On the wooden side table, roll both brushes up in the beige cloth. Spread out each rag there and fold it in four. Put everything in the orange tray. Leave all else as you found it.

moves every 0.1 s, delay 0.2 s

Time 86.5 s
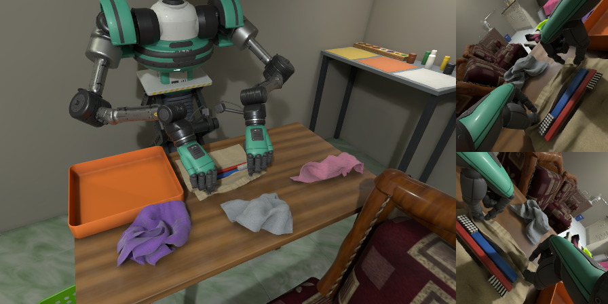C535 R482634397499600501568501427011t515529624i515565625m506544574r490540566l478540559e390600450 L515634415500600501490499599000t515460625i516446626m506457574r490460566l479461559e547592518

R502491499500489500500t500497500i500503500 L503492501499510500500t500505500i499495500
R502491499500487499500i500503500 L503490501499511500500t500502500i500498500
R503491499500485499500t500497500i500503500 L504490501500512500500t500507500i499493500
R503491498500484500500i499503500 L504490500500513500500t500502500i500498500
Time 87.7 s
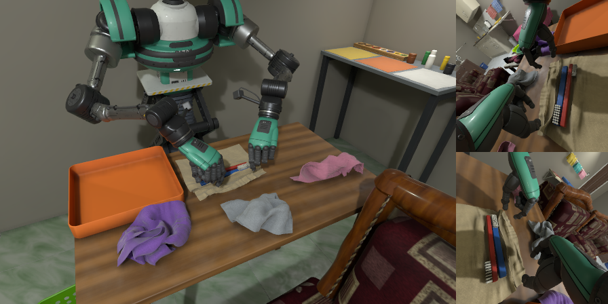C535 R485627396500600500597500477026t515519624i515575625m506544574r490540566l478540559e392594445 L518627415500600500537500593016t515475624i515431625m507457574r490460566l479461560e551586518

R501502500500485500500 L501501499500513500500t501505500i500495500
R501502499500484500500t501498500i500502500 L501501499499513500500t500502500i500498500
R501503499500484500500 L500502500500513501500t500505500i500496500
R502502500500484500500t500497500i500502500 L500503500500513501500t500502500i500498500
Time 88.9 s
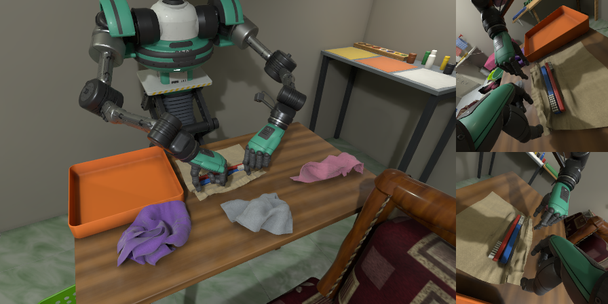C535 R487631395501600500593500536035t515513624i515581625m506544574r490540566l478540559e405588441 L519630414500600500577500564033t515486624i515420625m507457574r490460566l479461560e546585511

R500501500500496500500 L500502500t500502500i500498500
hold
hold
R500500501
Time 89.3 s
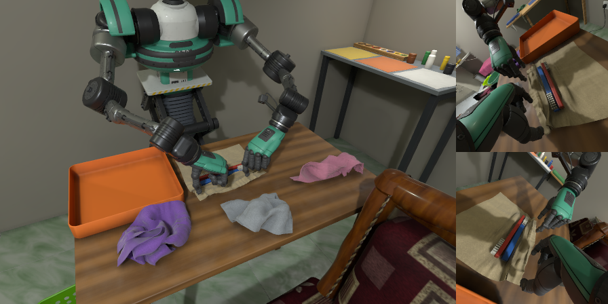C535 R487631395500600500591500542036t515511624i515582625m506544574r490540566l478540559e408587441 L519631414500600500580500560036t515489624i515418625m507457574r490460566l479461560e545585509

hold
R501502501 L499501500
R503504501500499501500 L497504499
R504507502 L496507499499499500500
R504508501500499501500 L496508499
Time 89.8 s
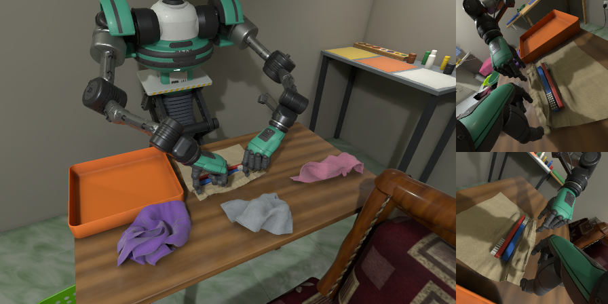C535 R487632396500600500591500542036t515511624i515582625m506544574r490540566l478540559e408587441 L519631414500600500580500560036t515489624i515418625m507457574r490460566l479461560e545585509

R503508502500499500500 L498507500500499500500
R502506501 L499505499
R500505500 L500504500
R499504500 L499503500
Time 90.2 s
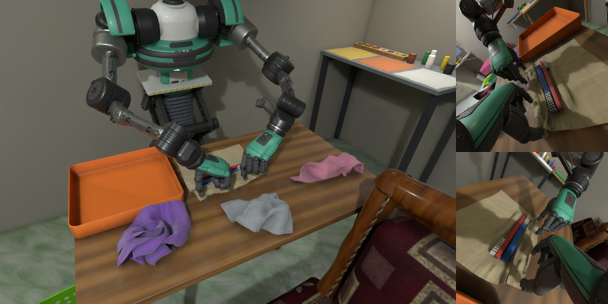C535 R488636396500600500590500544036t515511624i515582625m506544574r490540566l478540559e410587441 L518634414500600500579500561036t515489624i515418625m507457574r490460566l479461560e544586509

R499503500 L500503501
hold
R500501500
L500500500
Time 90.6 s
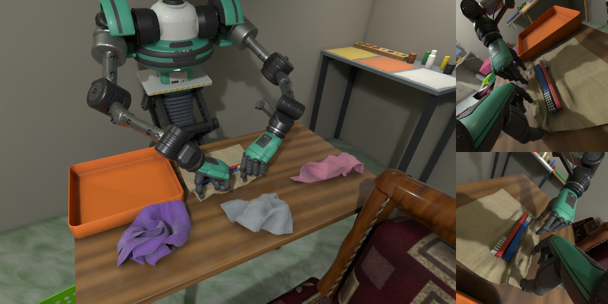C535 R488637396500600500590500544037t515511624i515582625m506544574r490540566l478540559e410588441 L518636414500600500579500561036t515489624i515418625m507457574r490460566l479461560e544587509

hold
R500500500
hold
hold
L500500500
Ri500501500 L500501500
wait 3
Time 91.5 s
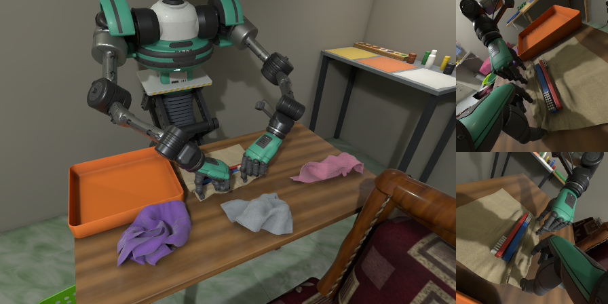C535 R488637396500600500590500544037t515511624i515582625m506544574r490540566l478540559e410588441 L518636414500600500579500561036t515489624i515418625m507457574r490460566l479461560e544587509

hold
L500500500
hold
hold
R500501500 L500501500
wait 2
Rt500502500i500498500 Lt500497500i500502500
Rt500507500i500493500m500500498r500500499l501500499 Lt500493500i500507500m500500498r500500499l500499499
Rt501511499i501489499m500500497r500500497l501500497 Lt501488499i501511499m500500497r500500497l501500497
Rt501512499i501487499 Lt501487499i501512499m500500497
Rt500511499i501488499m500500497r500500497 Lt501489499i501510499m500500497r500500497l501500497
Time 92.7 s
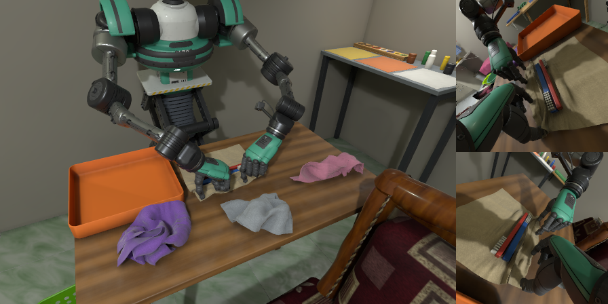C535 R488637396500600500590500544032t515515624i515580625m506544573r490540566l479540559e411588441 L518636414500600500579500561032t515485624i515421626m507457573r490460566l479461559e544587509

Rt500505500i500493500m501500497r500500497l500500498 Lt500494499m500500497r500500497l501500497
Ri500497500r500500498 Lt500498500i500502500r500500498l500500499
Rt500496500i500502500m500500501r500500501l500500501 Lt499504500i499497500m500500501r500500501l500500501
Rt499492501i499506501m500500504l501499503 Lt499508501i499493501m500500504r500499503
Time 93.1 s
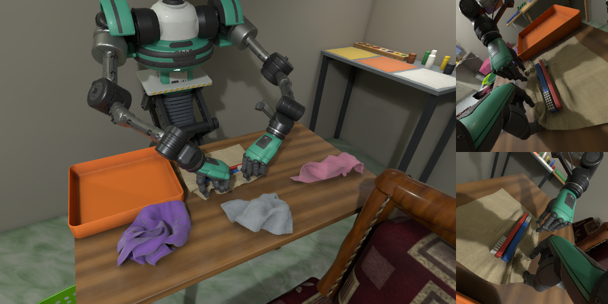C535 R488637396500600500590500544016t516526623i516570625m506544569r490540562l479540556e411588441 L518636414500600500579500561014t516473623i516431625m507457569r490460562l479461555e544587509

Rt499492501i499507501m500500505r500499503 Lt499509501i499492501m500500505r500499503l500500502
Ri499507501r500500502l500500502 Lt500508501i500493501r500500502l500500502
Ri499506500r500500502l500500502 L500501500t500506501i499494501r500500502
Ri500506500 Lt501505500i500495500l500500502e503497501
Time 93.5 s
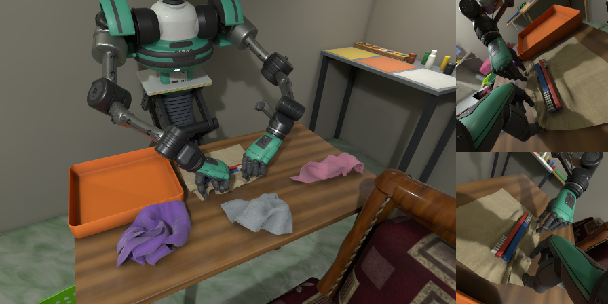C535 R488637396500600500590500544024t515519624i515573625m507543573r490540564l479539558e410588441 L518636414500600500579500561024t515480624i515426625m507457573r490459564l479461557e544587509

Rr500500501 Lt500504500
Li500496500
hold
Rt501501500i500499500 Lt500499500i500501500
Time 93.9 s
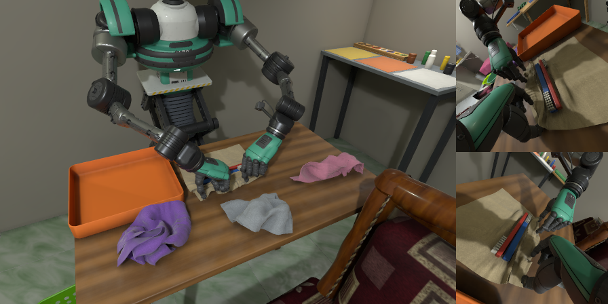C535 R488637396500600500590500544028t515517625i515577625m507544574r490540566l479539560e410588441 L518636414500600500579500561029t515484624i515423625m507457574r490459566l479461559e544586509

Rt500505499i500497500 Lt500496500i500503500
Rt501509498i501492499m500500498r500501498l500501498 Lt501491499i501508499m500500498r500500498l500499498
Rt501512498i501488499m500500497r500500497l501500497 Lt501488498i501512498m500500497r500500497l501500497
Rt501510499m500500497l501500497 Lt501488498i501511498m500500497l501499497
Rt500508499i500492499m500500497r500500497l501500497 Lt500491499i500508499m500500497r499500497l501499498
Rt500506500i501493499m500500497r500500497 Lt500494500i500505500m500500497r499500497l500500498
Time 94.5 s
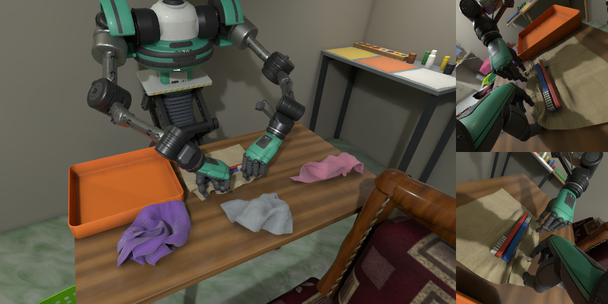C535 R488637396500600500590500544014t516527623i516569625m507544572r490540564l479539557e410588441 L518636414500600500579500561015t516475623i516432624m507457572r491459564l479461557e544586509

Rt499502500i500496499m500500497l500500498 Lt500496500i500505500m500500497l500500498
Ri500498500r500500498l500500498 Lt500496499i500505499m500500497r500500497l500500498
Rt500497501i500501501m499500500r500501500l501500500 Lt500499500i500503500m500500497l500499498
Rt500493502i499504502m499500506r500500506l500500505
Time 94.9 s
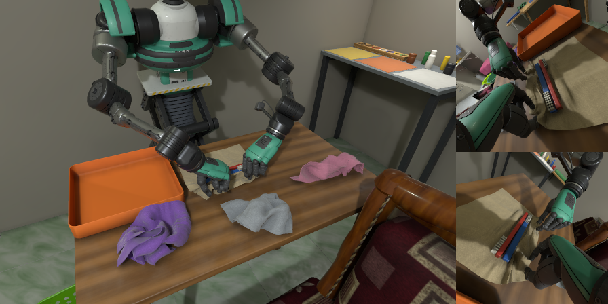C535 R488637396500600500590500544005t516534623i516563624m507544568r490540561l479539555e410588441 L518637414500600500579500561005t516467623i516438624m507457568r490460561l479460554e544586509

Ri499505502m500500503r500500504l500500504 Lt500502501i500498501m500500501r500500501l501500500
Rt500497501i499502501m500500505r500500504l499500504 Lt499505502i499495502m499500509r500500507l501502507
Rt500505499i500498499m500500502 Lt499505502i499494502m500500506r500500505l500501504
Rt500510498i500493498m500500499r500501499l500500499 Li498494501m500500503r500500503
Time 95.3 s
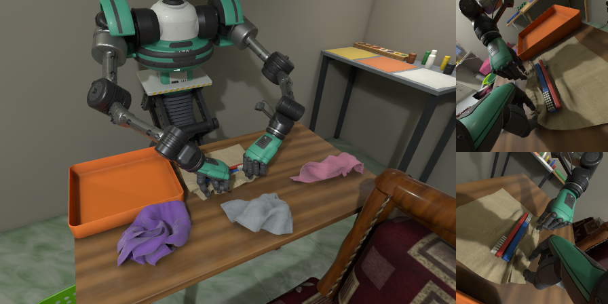C535 R488637396500600500590500544012t515528624i516565625m506543572r490540564l479539558e410588441 L518637414500600500579500561004t516467623i516439624m507457567r490460560l479460553e544586509

Rt500508499i500495499m500500497r500500497l501500497 Lt500503501i499495501m500499502r500500502l500500502
Rt500504499m500500497 Ll500500502
Rm500500497r500500497l501501498
Rt500499500i500501500l500501498
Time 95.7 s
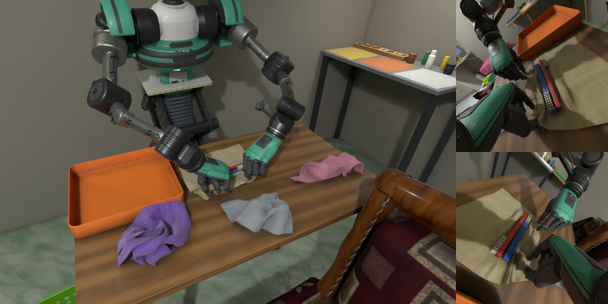C535 R488637396500600500590500544001t515536623i516560624m506543571r490540563l479539557e410588441 L518636414500600500579500561011t515471624i515434626m506457573r490460565l478461558e544586509

Rt500498501i500502501r499501498 Lt500501500
Rt500498501r499501500 Lt500498500i500502500l501500500
Rt500497501m500500502r500500502l500500502
Rt500499501m500500506r500499505l500499505 Lt500497499i500503499
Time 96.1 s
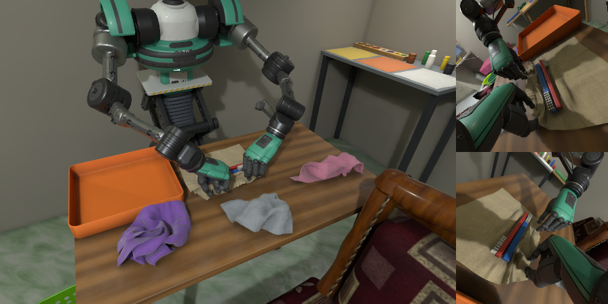C535 R488637396500600500590500544002t515535623i516560624m506543569r490541561l479540555e410588441 L518636414500600500579500561012t515472625i515434626m506456574r490460566l478461559e544586509

Rt500504499i500498499m500500504r500499504l500499504 Lt500493498i501508498m500500499r500500499l500500499
Rt501509498i501493498m500501500r500500499l500500499 Lt501489497i502512497m500500497r500500497l500500497
Rt501509497i501492498m500500497l501500497 Lt501489497i502511497
Rt501507498i501493498m500500497r500500497 Lm500500497r500500497
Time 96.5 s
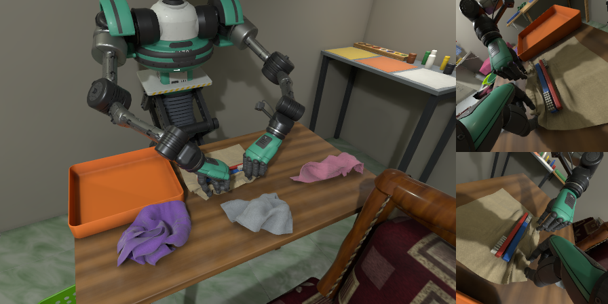C535 R488637396500600500590500544000t516537623i516559624m506543572r490540565l478539558e410588441 L518636414500600500579500561001t515465623i516441624m506456573r490460565l479461558e544586509

Rt500504499m500500497r500500497l501501498 Li500504499m500500497r500500497l501499498
Ri500497499m500500497l501501498 Lm500500497l501499498
Rt500503499m500500497r500500497l500500498 Lt500496499m500500497r500500497l501499498
Rt500504499m500500497r500501497l500500498 Li501505499m500500497r500500497l500500498
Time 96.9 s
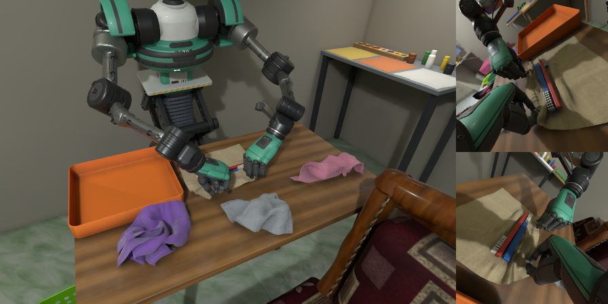C535 R488637396500600500590500544000t516542622i517554623m507544568r490540561l479540555e410588441 L518637414500600500579500561000t516461622i517445623m506456569r490460561l479460555e544586509

Ri500496499m500500497l500500498 Lm500500497l500500498
Rm500500497r500501498l500501498 Lt500495499i501505498m500500497r500499497l500500498
Rt500504499i501496499 Lt501494499i501506498m500500497l500499498
Ri501495499m500501498r499501498l500501499
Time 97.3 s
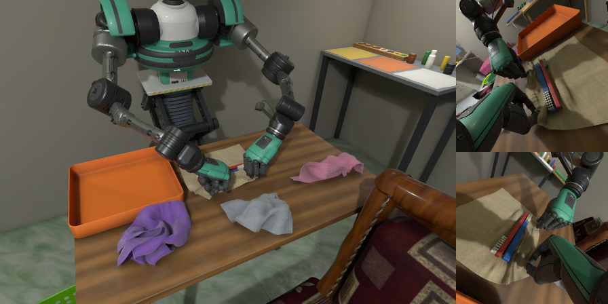C535 R488637396500600500590500544000t516542622i517554623m507544565r490541558l479540552e410588441 L518637414500600500579500561000t516461622i517446624m507456565r490460558l479460553e544586509

Rt500505499l500501499 Lm500499498r499499499
Rt500505498r500501499 Lt500493498l500499499
Rt501506498i501494498r500501499 Li501507498r500498499
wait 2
Rt500506498 Lt500492497i501508497
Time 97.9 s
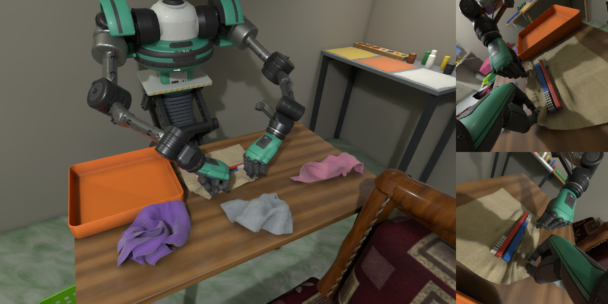C535 R488637396500600500590500544000t516543623i517553624m507545563r490543556l478542551e410588441 L518636414500600500579500561000t515461623i516446624m507455562r490457556l478458551e544586509

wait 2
Lr499500500
hold
R500499500t500505498i500495498m500500501r500500501l500500501
Rt500501500i500499500m500498503r500498503
R500498501t500493501i499506501m500500506r500498506l500499504
Rt500491502i499507502m500499506r500498509l501498505
R499499500i499506501m500500505
hold
Rm500500502l500500502
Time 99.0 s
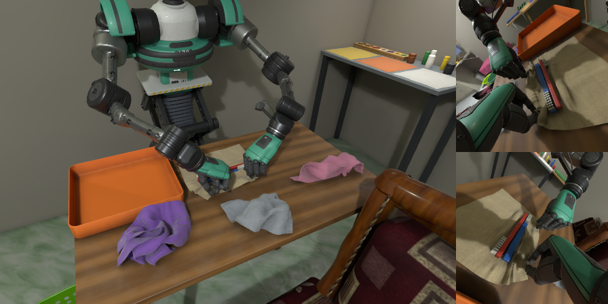C535 R488637396500600500590500544001t515536624i516559626m507544569r490540563l478540555e410588441 L518636414500600500579500561000t515461623i516446624m507455562r490457556l478458551e544586509

R499500502t500499500m499500502
R499500503m499500502l500500502
R498500504m500500502
R498500504m500500502
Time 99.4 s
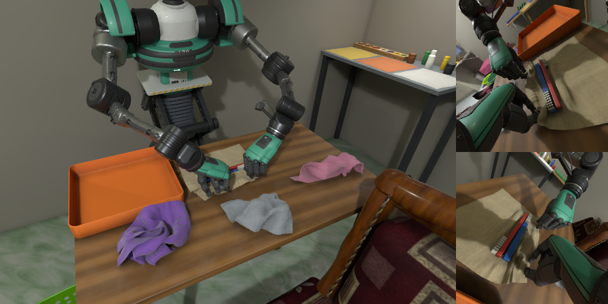C535 R488637396500600500590500544004t515533625i516561626m506543572r490540566l478540558e409588442 L518636414500600500579500561000t515461623i516446624m507455562r490457556l478458551e544586509

R498500504
R498500502l501499501
hold
hold
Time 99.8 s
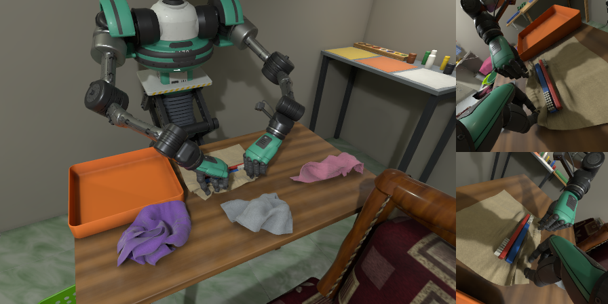C535 R487637398500600500590500544004t515533625i516561626m506543574r490540566l478540559e408589442 L518636414500600500579500561000t515461623i516446624m507455562r490457556l478458551e544586509

hold
Rt500503499i500497499
Rt500507498i501493498m500500498r500501499l500500499
Rt501511497i502489497m500500497r500500497l500500497
Rt501510497m500500497l501500497
